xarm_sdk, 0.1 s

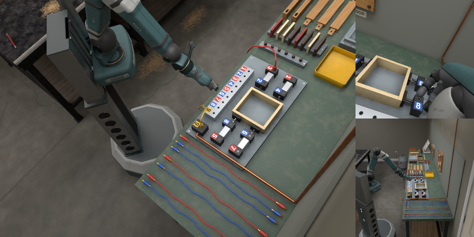R 459 -277 1027, 32 16 -93, 44 -90 0, 37, tips 15 11 112, 15 82 114, 6 43 74. Base. Camera 326 -1014 2100, -3 50 -87, 96 -22 -16
arm.set_servo_cartesian([459.1, -277.4, 1027.2, -180.0, -21.2, 25.9])
arm.set_gripper_position(324)
arm.move_thumb(15.2, 11.3, 112.5)
arm.move_index(14.9, 82.4, 113.6)
arm.move_middle(6.5, 43.4, 73.8)
base.move(0.0, 0.0, 0.0)

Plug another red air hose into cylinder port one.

arm.set_servo_cartesian([415.7, -313.5, 1025.6, -177.5, -15.6, 23.6])
arm.move_thumb(15.3, 11.3, 112.5)
arm.move_index(15.0, 82.7, 113.7)
arm.move_middle(6.5, 43.4, 73.9)
base.move(0.1, 0.0, 0.0)
